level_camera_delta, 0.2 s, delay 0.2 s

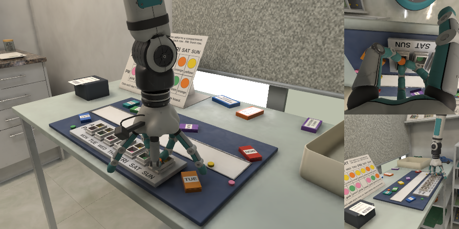R -35 338 500, 0 100 0, 5 0 100, 15, tips 0 -15 132, 101 -33 138, 9 12 132, -9 12 132, -100 -33 138. Base. Camera 383, 0 40 92, 100 1 0

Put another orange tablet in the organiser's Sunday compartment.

R500501500500500500504t500499500i500500500m501502500r499502500l500500500 B500500500
